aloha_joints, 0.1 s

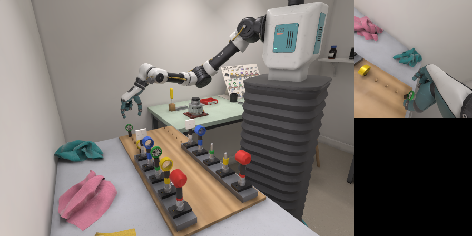R joints 15 43 86 30 -67 21, 498 -532 147, 0 0 -100, 93 -38 0, 39, tips 15 10 124, 15 83 126, 6 44 74, -10 40 66, -22 39 59. Torso joints 442. Base. Camera 1023 293 459, -67 -66 -34, -69 72 -4
[0.260, 0.755, 1.509, 0.520, -1.176, 0.364, 0.40, 0.015, 0.010, 0.124, 0.015, 0.083, 0.126, 0.006, 0.044, 0.074, -0.010, 0.040, 0.066, -0.022, 0.039, 0.059, 0.442, 0.000, 0.000, 0.000]

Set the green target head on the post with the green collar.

[0.273, 0.778, 1.345, 0.598, -1.042, 0.232, 0.40, 0.015, 0.010, 0.124, 0.015, 0.084, 0.125, 0.006, 0.044, 0.074, -0.010, 0.040, 0.066, -0.021, 0.039, 0.060, 0.442, 0.000, 0.000, 0.000]
